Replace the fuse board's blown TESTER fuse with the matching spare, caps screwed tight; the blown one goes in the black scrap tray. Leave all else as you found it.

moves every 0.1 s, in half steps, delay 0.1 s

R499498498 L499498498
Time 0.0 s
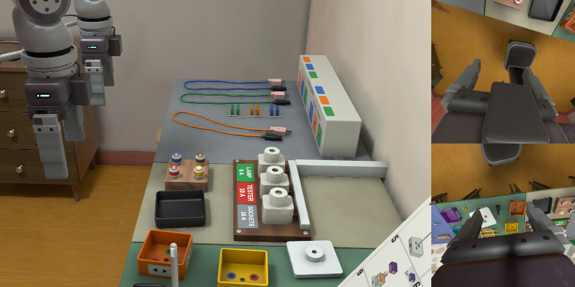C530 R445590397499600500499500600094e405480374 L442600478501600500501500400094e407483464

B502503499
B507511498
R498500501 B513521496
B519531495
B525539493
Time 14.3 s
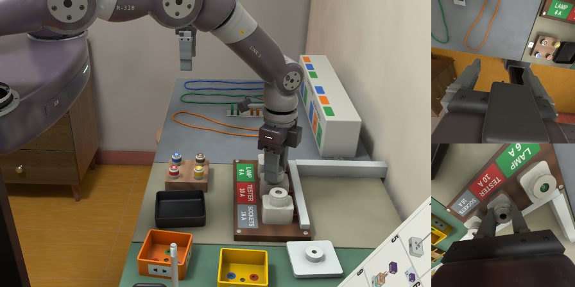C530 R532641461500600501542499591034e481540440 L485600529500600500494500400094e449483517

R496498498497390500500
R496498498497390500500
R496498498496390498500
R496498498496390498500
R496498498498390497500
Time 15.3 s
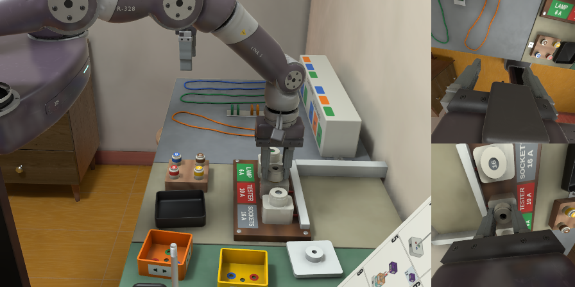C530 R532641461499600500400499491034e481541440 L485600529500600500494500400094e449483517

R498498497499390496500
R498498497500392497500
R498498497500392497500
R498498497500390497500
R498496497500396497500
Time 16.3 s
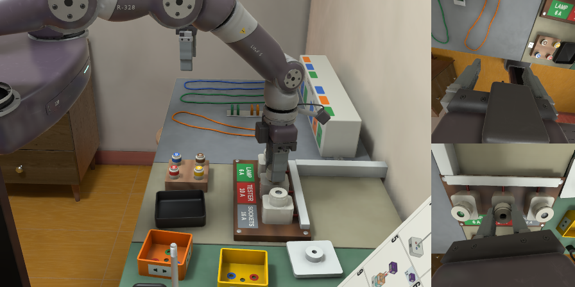C530 R532641461499600499517499401034e481540441 L486600529500600500494500400094e449483517

hold
R499494498502500499515
R499498498502508499500
R496500498502548499500
R499500498502588499500
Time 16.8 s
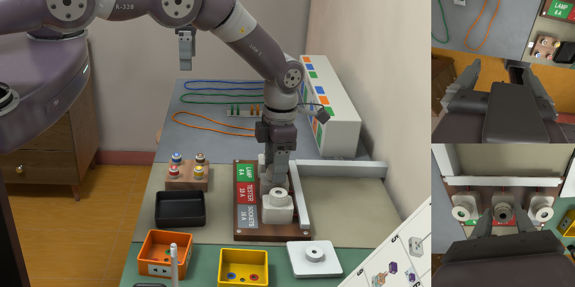C530 R532640461500600500515500401049e481540441 L485599529501600500494500400094e449483517

R499500498502606499500
R499500498500610500500
R497498500500610500500
R496496498502610499500
R498496497502610499500
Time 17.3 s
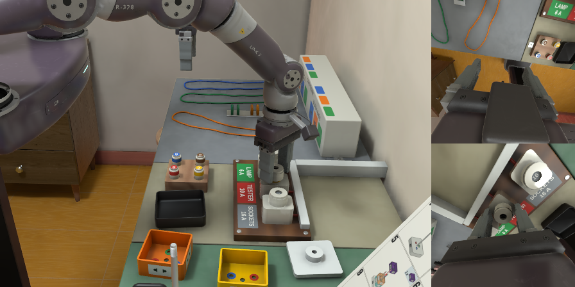C530 R532641461500600500428500430049e481541441 L485600529500600500494500400094e449483517

R499498498501608502500
R499500498501608502500
R496500498500610500500
R496498498502610499500
R497498500502610499500
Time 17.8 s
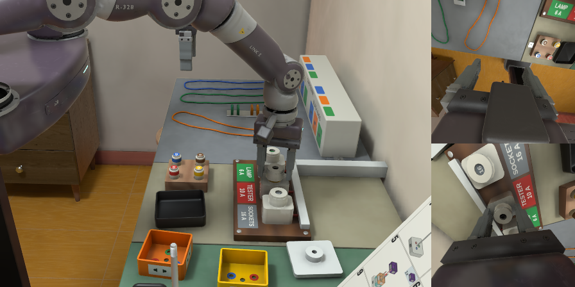C530 R532641461500600500407500537049e481541441 L485600529500600500494500400094e449483517

R498498497500610500500
R499498498501610502500
R499498498503610500500
R498498497502610499500
R496498498500610500500
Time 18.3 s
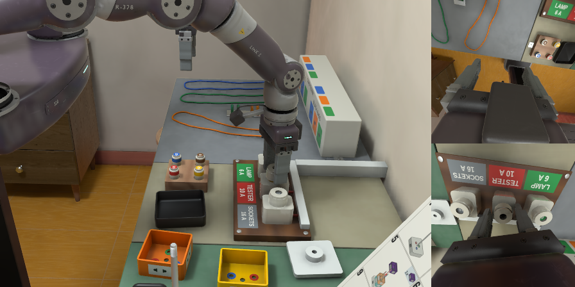C530 R532641461500600500485500599049e481541440 L485600529500600500494500400094e449483517

R497498500500610500500
R499498498502610499500
R499498498502608499500
R499498498502610499500
R499498498502604499500
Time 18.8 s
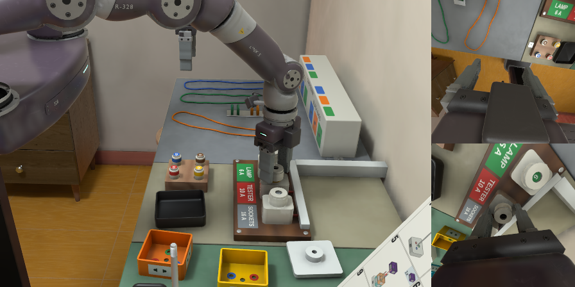C530 R532641461500600500578500563049e481541441 L485600529500600500494500400094e449483517

R496496498500576500500
R496496498500544500500
R499498498502520499500
hold
hold
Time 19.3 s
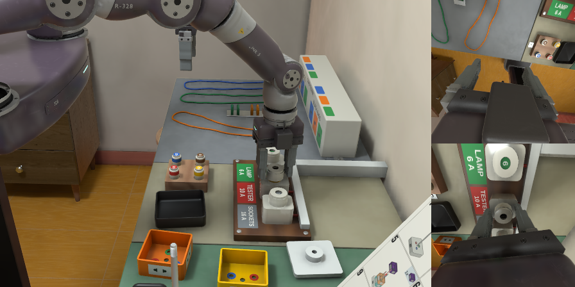C530 R532641461500600500599500517049e481540441 L485600529500600500494500400094e449483517

R499498498500498500460
R497498500500498500460
R497498500500500500460
R497498500500500500490
R497498500500492500490
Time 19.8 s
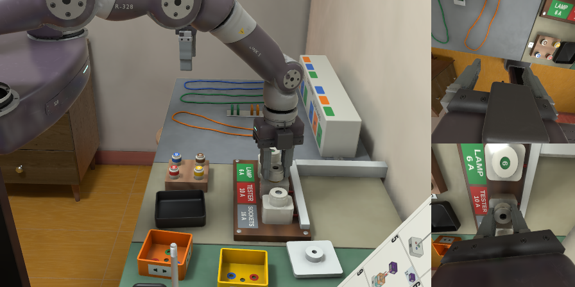C530 R532641461500600500599500517034e481541441 L485600529500600500494500400094e449483517

R497498500500454500490
R497498500500412500500
R496496498498394501500
R496496498498390501500
R496496498497390500500
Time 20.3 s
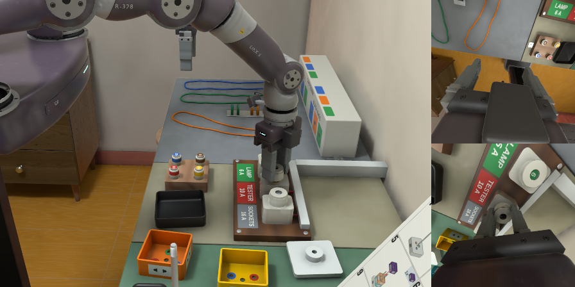C530 R532641461500600500568500574034e481540440 L485600529500600500494500400094e449483517

R496496498497390500500
R496496498497390500500
R496496498497390500500
R496496498497390500500
R496496498497390500500
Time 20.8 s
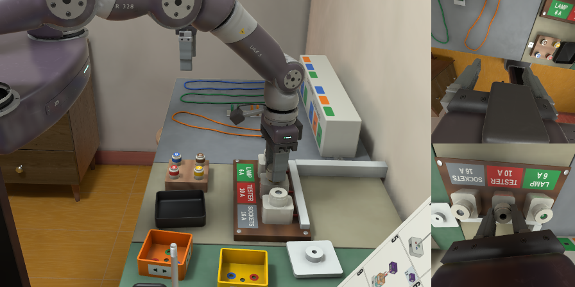C530 R532640461500600501470499595034e481540440 L485600529500600500494500400094e449483517

R496496498498390497500
R498496497498390497500
R498496497498390497500
R498496497498390497500
R498496497498390497500
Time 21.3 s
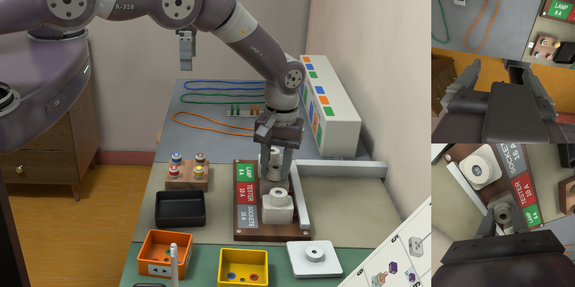C530 R532640461499600501402499522034e481541440 L485600529500600500494500400094e449483517

R498496497498392497500
R498496497499390496500e502492503 Le502502499
R498496497500390497500
R498496497499390496500
R498496497500390497500
